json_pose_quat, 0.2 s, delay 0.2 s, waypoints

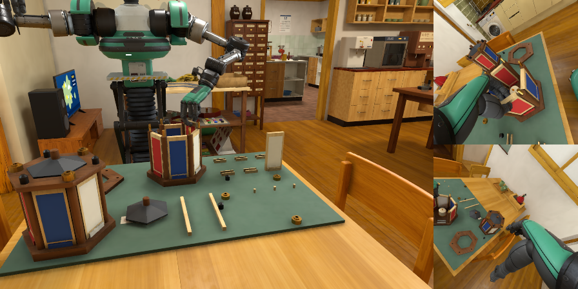R 444 -304 558, 0 1 -100, 94 35 1, 96, tips 15 -12 123, 21 106 124, 4 106 125, -13 107 122, -28 104 102. L 469 192 194, -1 0 -100, -47 88 0, 7, tips 16 -39 124, 22 -61 124, 4 -61 123, -10 -40 66, -21 -39 60. Base. Camera 1469 52 468, -92 21 -34, 23 97 0
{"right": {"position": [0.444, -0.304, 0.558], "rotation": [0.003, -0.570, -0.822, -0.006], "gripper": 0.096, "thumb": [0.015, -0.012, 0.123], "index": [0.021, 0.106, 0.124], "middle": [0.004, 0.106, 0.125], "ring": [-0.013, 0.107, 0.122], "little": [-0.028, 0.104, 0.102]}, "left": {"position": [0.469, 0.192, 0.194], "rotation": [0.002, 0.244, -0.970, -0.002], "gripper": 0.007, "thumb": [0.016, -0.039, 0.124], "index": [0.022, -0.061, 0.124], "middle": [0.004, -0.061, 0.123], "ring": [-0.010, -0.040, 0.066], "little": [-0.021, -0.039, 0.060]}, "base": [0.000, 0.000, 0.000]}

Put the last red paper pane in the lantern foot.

{"right": {"position": [0.443, -0.303, 0.558], "rotation": [0.003, -0.573, -0.819, -0.006]}, "left": {"position": [0.469, 0.191, 0.192], "gripper": 0.000, "thumb": [0.016, -0.054, 0.119], "index": [0.021, -0.055, 0.122], "middle": [0.004, -0.055, 0.120], "little": [-0.021, -0.039, 0.059]}, "base": [0.000, 0.001, 0.000]}
